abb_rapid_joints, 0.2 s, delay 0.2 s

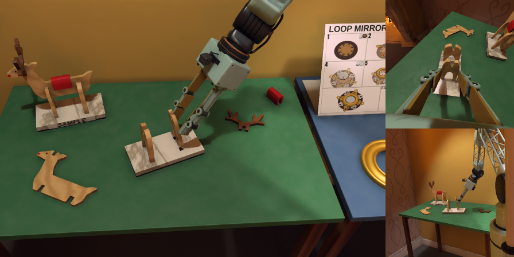R joints 53 49 103 69 37 -134, 689 -556 120, 56 20 -81, 35 -94 1, 55. Torso joints 153. Camera 713 158 856, -5 -68 -73, -100 7 1
MoveAbsJ [53.0,49.5,102.8,68.7,37.4,-133.6], vmax, fine, tool0;
g_MoveTo 55.3;
Set_torso [152.5];

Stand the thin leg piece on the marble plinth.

MoveAbsJ [53.1,49.8,103.2,70.6,37.4,-135.3], vmax, fine, tool0;
g_MoveTo 45.9;
